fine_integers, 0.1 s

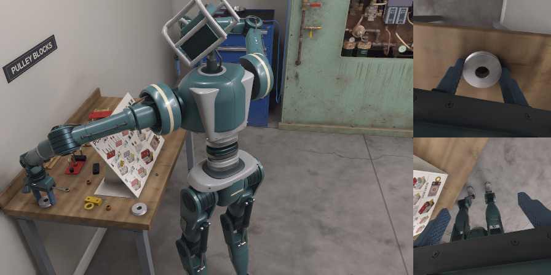R 396 -128 350, 0 0 -100, 0 -100 0, 110. L 323 635 14, 0 0 -100, 79 61 0, 57. Base. Camera -981 703 1042, 69 -46 -56, -57 -82 -4
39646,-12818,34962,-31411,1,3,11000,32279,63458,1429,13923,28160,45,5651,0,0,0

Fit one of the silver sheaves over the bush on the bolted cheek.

39636,-12825,34968,-31410,1,1,11000,32536,63201,4827,13903,28152,49,4665,-7,3,1
